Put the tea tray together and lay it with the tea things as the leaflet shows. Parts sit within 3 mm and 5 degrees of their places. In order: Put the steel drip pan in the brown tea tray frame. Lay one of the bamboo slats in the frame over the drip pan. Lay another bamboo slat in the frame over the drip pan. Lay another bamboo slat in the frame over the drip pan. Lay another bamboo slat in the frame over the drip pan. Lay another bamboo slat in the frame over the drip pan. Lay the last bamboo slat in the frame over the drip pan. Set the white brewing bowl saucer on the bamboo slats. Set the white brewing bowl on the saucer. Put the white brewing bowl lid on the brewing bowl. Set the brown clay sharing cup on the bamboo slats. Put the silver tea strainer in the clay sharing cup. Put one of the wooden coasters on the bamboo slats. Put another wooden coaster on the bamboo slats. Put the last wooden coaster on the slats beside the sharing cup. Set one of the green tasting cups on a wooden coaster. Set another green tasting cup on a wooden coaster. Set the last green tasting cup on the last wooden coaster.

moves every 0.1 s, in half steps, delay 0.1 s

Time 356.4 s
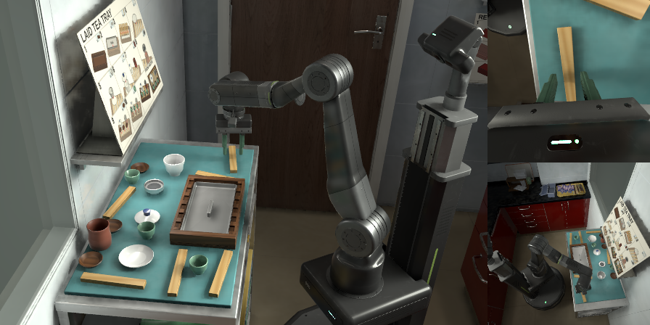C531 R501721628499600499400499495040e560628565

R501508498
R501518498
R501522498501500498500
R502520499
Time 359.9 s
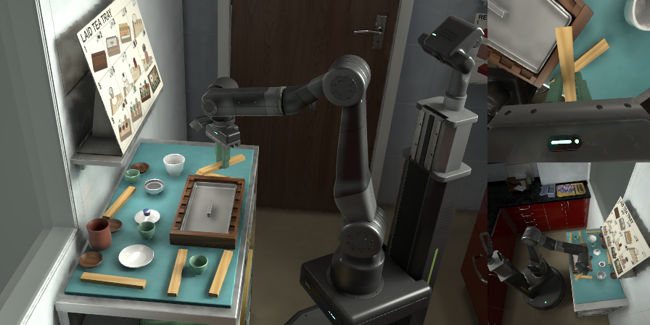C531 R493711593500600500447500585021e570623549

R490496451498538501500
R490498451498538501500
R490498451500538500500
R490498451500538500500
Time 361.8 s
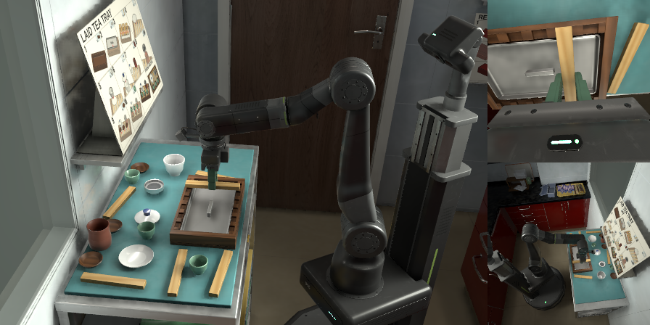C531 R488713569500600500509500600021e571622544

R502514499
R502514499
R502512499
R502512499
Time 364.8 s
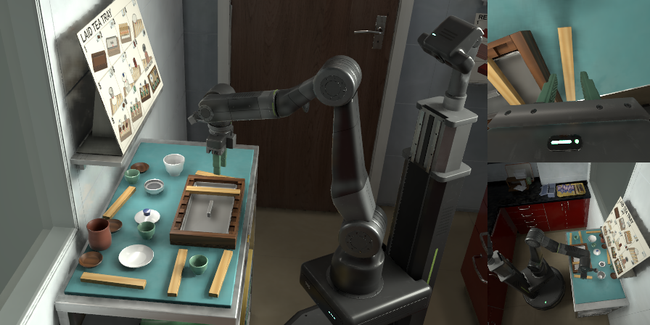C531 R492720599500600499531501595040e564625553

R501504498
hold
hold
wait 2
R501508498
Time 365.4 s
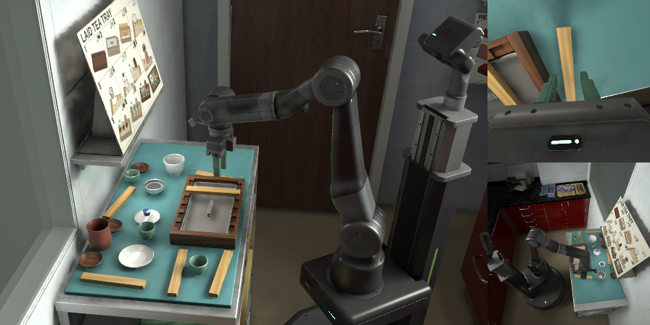C531 R492720599500600500531501595040e564625553

R501516498
R501520498
R500516500
R500512500
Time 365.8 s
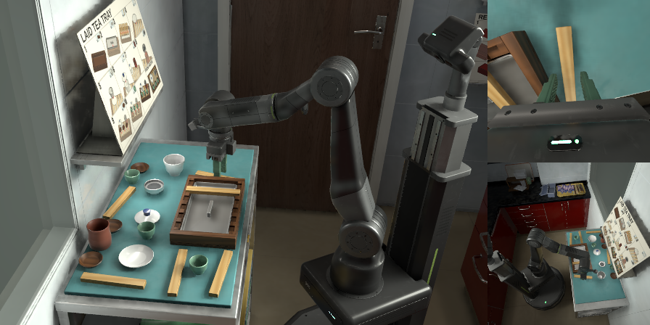C531 R492724599500600500531501595040e562625554

R501508498
hold
hold
R502498499500500500460
hold
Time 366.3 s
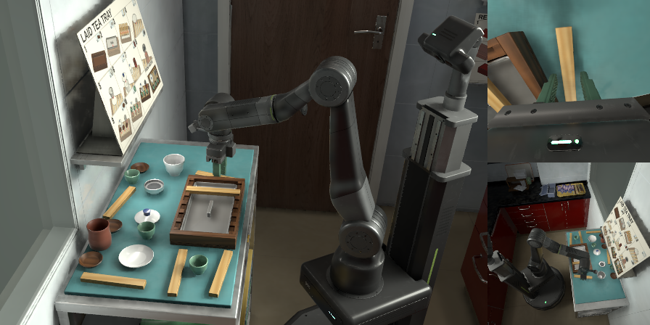C531 R492725599500600499531501595040e562625554

hold
hold
hold
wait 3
R501488498
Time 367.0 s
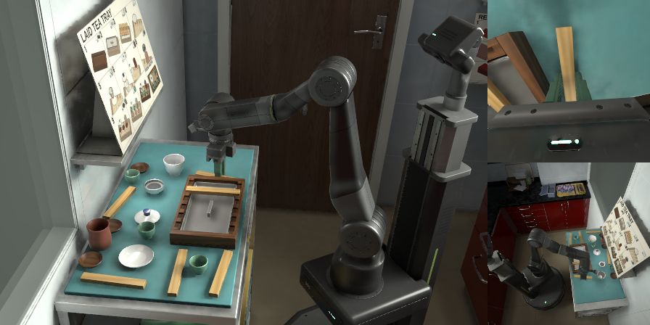C531 R492725599500600499531501595021e562625554

R501474498
R500454492500494500500
R498440480500488500500
R496442455500482500500
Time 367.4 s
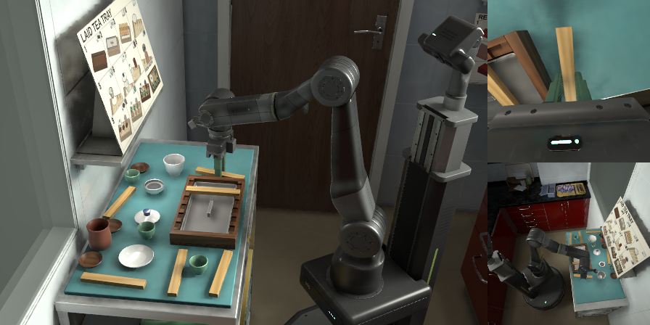C531 R492718598500600499528501596021e565624552

R492456436500480500500
R490474426500480500500
R493488429500482500500
R496502449500488500500
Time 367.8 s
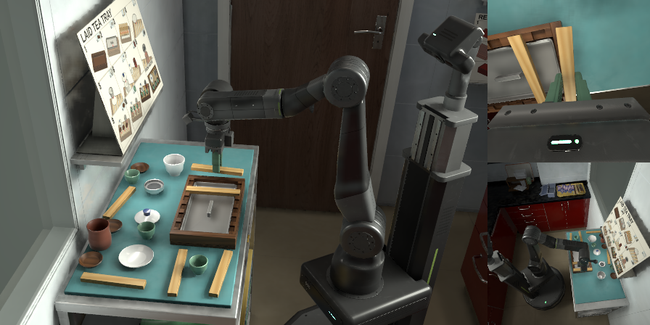C531 R490710585500600500514500599021e570623547

R496510472498494501500
R499508488498496501500
hold
hold
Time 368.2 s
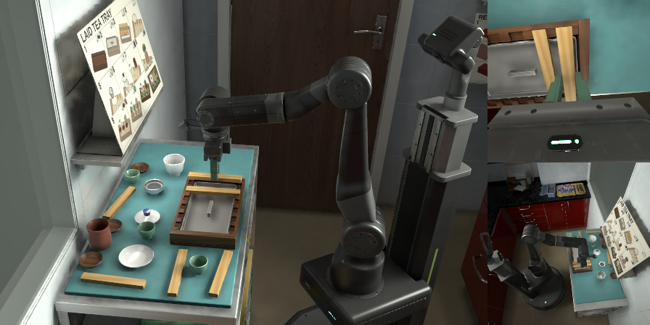C531 R489712579500600499509501600021e570622546

hold
R500506500
R500514500
R500516500
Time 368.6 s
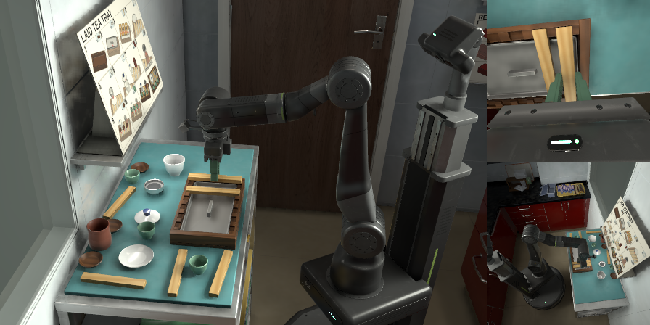C531 R489713579500600499509501600021e569623547

R502512499
R502510499
R502512499
R502510499
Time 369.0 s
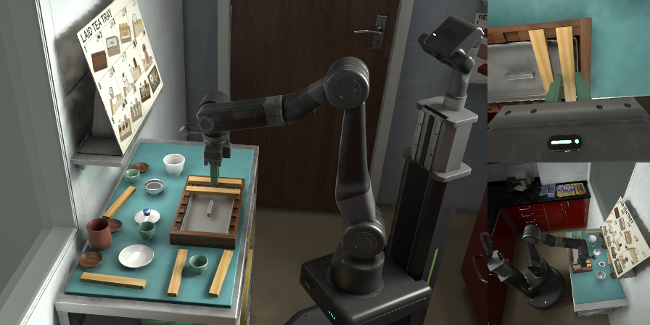C531 R489716579500600499509501600021e568623547

R502506499
R502502499
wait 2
R500500500501500502514
R500500500501500502509
hold
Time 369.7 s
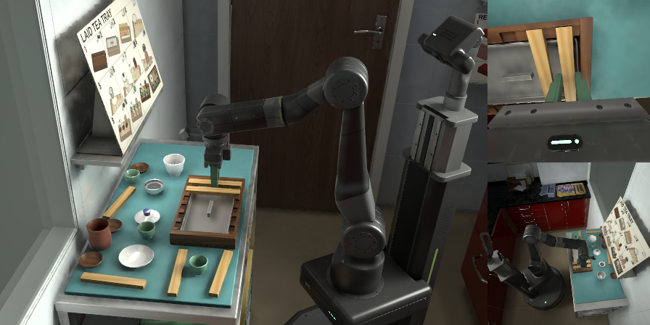C531 R489717579500600499509501600021e568623547

hold
hold
R501498498
hold
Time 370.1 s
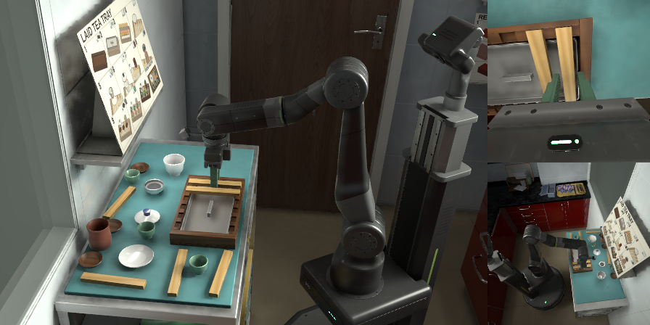C531 R489717579499600499509501600030e568623547

hold
hold
R502486499
R503474495500496500500
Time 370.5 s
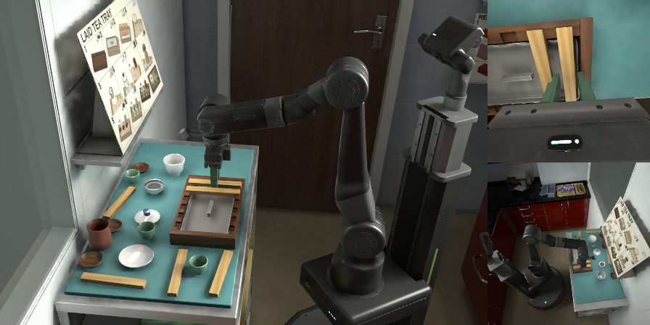C531 R489716579499600500509501600030e569623547

R506470476502484499500
R507474452502472499510
R509480435500466500500
R511486426500462500500
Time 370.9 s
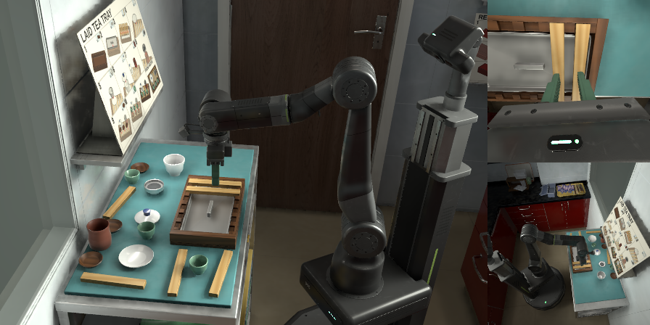C531 R490711571499600500492500600030e574622544

R509492423500462500500
R509494423498462501500
R510498425498460499500
R510498425499460498500
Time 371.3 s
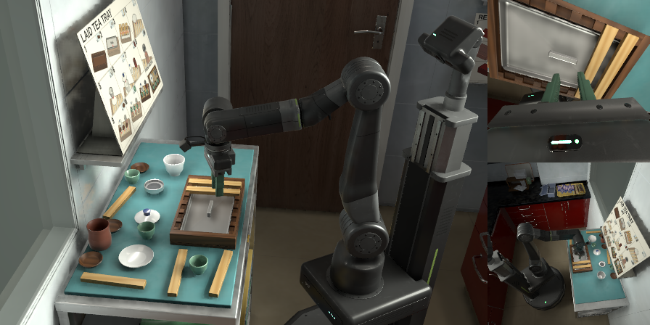C531 R492710552500600500459500591040e579621542

R509500423500462500500
R511500422498462501500
R512498424498462501500
R510498425500462500500
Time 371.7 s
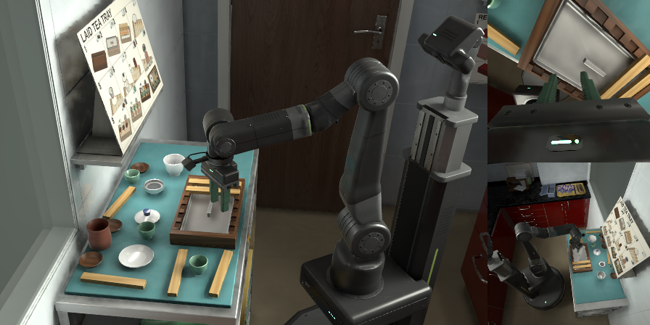C531 R494710537500600500438500578040e582621540

R509500423500460500500
R509502423498460501500
R510502425498462501500
R510504425500462500500
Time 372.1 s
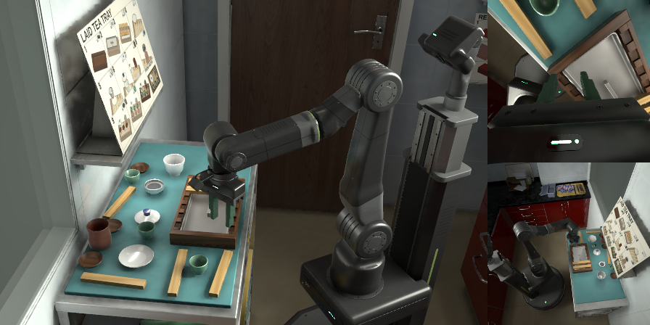C531 R496710521500600500418500557040e582621538

R508510425500462500500
R509518429498462499500
R508530440498464499500
R505538453498468501500
